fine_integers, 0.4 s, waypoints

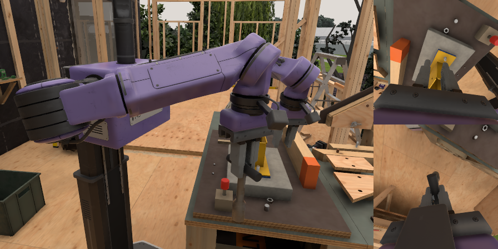R 532 -254 253, 0 0 -100, 61 79 0, 17. L 580 41 205, -10 17 -98, -88 -47 0, 27. Base. Camera 623 -704 504, -41 85 -34, 90 44 1
53217,-25433,25279,10083,29730,50,1722,58002,4127,20497,-25993,15569,2622,2726,0,0,0

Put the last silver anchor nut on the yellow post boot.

53174,-25346,25388,10123,29722,-45,0,57971,4201,20528,-26000,15570,2597,2726,-4,0,-1184
